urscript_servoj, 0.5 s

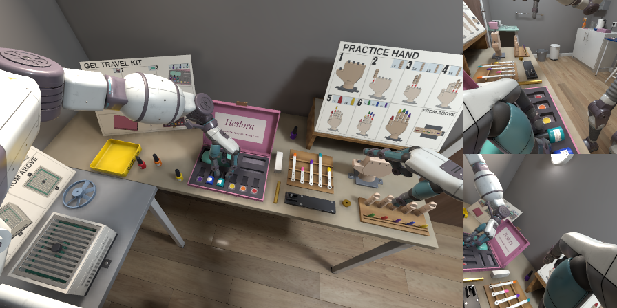R joints -12 53 17 132 78 -46 -23, 481 -301 252, 31 28 -91, 68 60 42, 85, tips 21 -14 152, 22 129 153, 8 54 94. L joints 85 40 -113 81 138 -60 -64, 524 140 35, -54 0 -84, -1 100 0, 9, tips 23 -38 153, 24 -78 155, 9 -56 79. Torso joints 552. Base. Head 13 54. Camera 120 16 742, 57 13 -81, 22 -98 0
servoj([-0.2079, 0.9201, 0.2895, 2.2975, 1.3683, -0.8052, -0.4046]) # right
rq_move(72) # right
set_thumb([0.021, -0.014, 0.152]) # right
set_index([0.022, 0.129, 0.153]) # right
set_middle([0.008, 0.054, 0.094]) # right
servoj([1.4756, 0.6990, -1.9709, 1.4175, 2.4084, -1.0468, -1.1093]) # left
rq_move(236) # left
set_thumb([0.023, -0.038, 0.153]) # left
set_index([0.024, -0.078, 0.155]) # left
set_middle([0.009, -0.056, 0.079]) # left
set_torso([0.552])
set_base([0.000, 0.000, 0.0000])
set_head([0.2238, 0.9494])

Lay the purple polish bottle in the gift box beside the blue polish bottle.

servoj([0.0064, 0.8848, -0.0222, 2.2263, 1.1567, -0.7430, -0.5956]) # right
rq_move(125) # right
set_thumb([0.022, 0.001, 0.154]) # right
set_index([0.022, 0.107, 0.155]) # right
set_middle([0.009, 0.054, 0.094]) # right
servoj([1.6134, 0.8771, -1.9800, 1.6461, 2.3847, -0.9767, -1.0049]) # left
rq_move(214) # left
set_thumb([0.021, -0.031, 0.153]) # left
set_index([0.023, -0.084, 0.155]) # left
set_middle([0.008, -0.055, 0.091]) # left
set_base([0.000, 0.000, -0.0001])
